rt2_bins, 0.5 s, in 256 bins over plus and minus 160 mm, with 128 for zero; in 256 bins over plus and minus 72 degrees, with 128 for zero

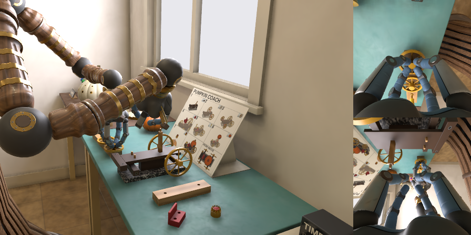R 518 -236 224, -4 71 -71, -74 46 50, 31, tips 0 -25 178, 25 0 179, 0 25 179, -25 0 179. L 445 -26 55, 0 0 -100, -61 -79 0, 16, tips 0 18 178, 18 0 178, -1 -18 178, -18 1 178. Base. Camera 196 -1237 546, 39 87 -29, 91 -40 3

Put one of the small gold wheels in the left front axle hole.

0 128 128 128 128 128 128 215 128 128 128 128 128 128 128 128 128 128 128 128 128 128 134 128 128 128 254 128 126 127 125 128 126 128 131 126 131 128 126 128 128 128
